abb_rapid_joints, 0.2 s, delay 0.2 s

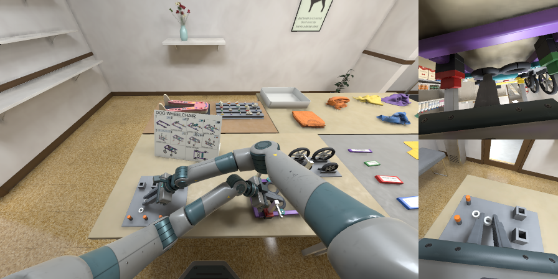R joints 68 0 -110 88 -109 20 -5, 434 306 30, -11 76 -64, 99 14 0, 21. L joints 25 -5 -58 87 -128 53 -38, 434 -338 38, -2 -87 -50, 100 -3 0, 0. Torso joints 804. Base. Head 0 43. Camera 139 0 709, 73 0 -68, 0 -100 0
T_ROB_R: MoveAbsJ [67.6,-0.4,-110.2,87.8,-109.3,20.4,-4.6], vmax, fine, tool0;
T_ROB_R: g_MoveTo 20.8;
T_ROB_L: MoveAbsJ [25.4,-5.2,-58.4,86.7,-127.6,52.7,-37.9], vmax, fine, tool0;
T_ROB_L: g_MoveTo 0.0;
Set_torso [804.3];
Set_base [0.0,0.0,0.0];
Set_head [-0.1,42.8];

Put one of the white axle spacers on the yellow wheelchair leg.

T_ROB_R: MoveAbsJ [69.9,0.1,-108.9,90.8,-110.3,22.3,-1.6], vmax, fine, tool0;
T_ROB_R: g_MoveTo 0.5;
T_ROB_L: MoveAbsJ [25.4,-5.2,-58.4,86.6,-127.5,52.6,-38.0], vmax, fine, tool0;
Set_torso [805.4];
Set_base [0.1,-0.1,0.0];
